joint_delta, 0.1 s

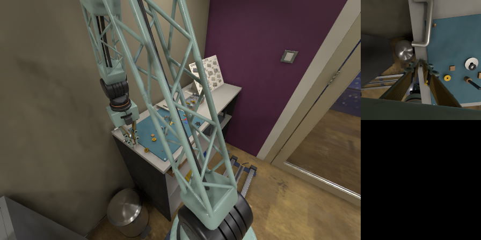R joints 12 24 131 0 24 3, 560 -117 33, 0 0 -100, -26 -97 0, 15. Torso joints 46. Head -53 39. Camera 31 142 618, 46 -62 -63, -80 -60 0

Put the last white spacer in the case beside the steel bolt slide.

R500491498501511499495 E501499
